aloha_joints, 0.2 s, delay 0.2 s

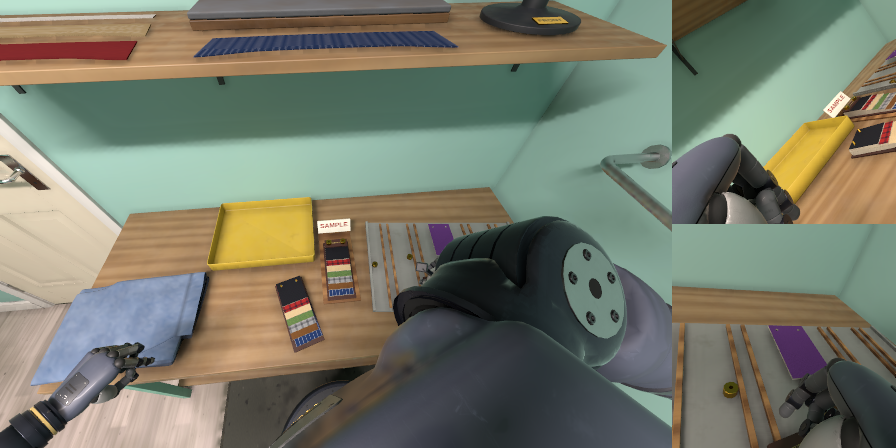R joints -60 35 10 110 -30 -46 134, 189 -509 70, 37 -2 -93, 19 -98 10, 27, tips 15 17 125, 15 76 126, 6 44 74, -10 40 66, -21 39 60. L joints 6 47 -25 97 110 -48 -78, 451 176 190, 18 -46 -87, -30 81 -50, 0, tips 21 -44 80, 18 -48 125, 6 -44 75, -10 -40 66, -22 -38 60. Torso joints 871. Base. Head -42 52. Camera 106 -51 795, 46 -41 -79, -67 -74 0
[0.097, 0.815, -0.431, 1.697, 1.916, -0.834, -1.370, 0.00, 0.021, -0.044, 0.080, 0.018, -0.048, 0.125, 0.006, -0.044, 0.075, -0.010, -0.040, 0.066, -0.022, -0.038, 0.060, -1.039, 0.606, 0.166, 1.923, -0.531, -0.798, 2.334, 0.28, 0.015, 0.017, 0.125, 0.015, 0.076, 0.126, 0.006, 0.044, 0.074, -0.010, 0.040, 0.066, -0.021, 0.039, 0.060, 0.871, 0.000, 0.000, 0.000, -0.735, 0.906]

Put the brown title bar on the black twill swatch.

[0.097, 0.816, -0.431, 1.698, 1.916, -0.834, -1.369, 0.00, 0.021, -0.044, 0.080, 0.018, -0.048, 0.125, 0.007, -0.044, 0.074, -0.010, -0.040, 0.067, -0.022, -0.038, 0.060, -1.136, 0.762, 0.172, 1.853, -0.568, -0.609, 2.309, 0.29, 0.015, 0.017, 0.125, 0.015, 0.076, 0.126, 0.007, 0.044, 0.074, -0.010, 0.040, 0.066, -0.021, 0.039, 0.060, 0.870, 0.000, 0.000, 0.000, -0.734, 0.906]
